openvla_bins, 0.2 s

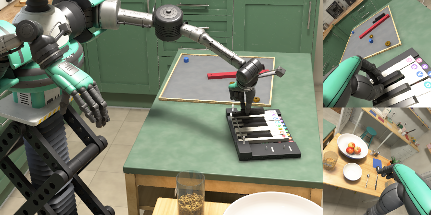R -181 15 1243, 5 89 46, 89 17 -42, 96, tips 15 -12 123, 21 106 124, 4 106 125, -13 107 122, -28 104 102. L 286 4 1808, 9 86 50, 10 49 -87, 6, tips 15 -36 124, 25 -57 126, 7 -58 125, -10 -43 56, -22 -41 51. Base. Camera 915, -4 -89 -46

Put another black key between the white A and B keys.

128 128 128 128 128 128 255 128 128 128 128 128 128 128 128 128 128 128 128 128 128 128 128 132 130 128 131 125 0 128 128 128 128 128 128 128 128 128 128 128 128 128 128 128 128 128 128
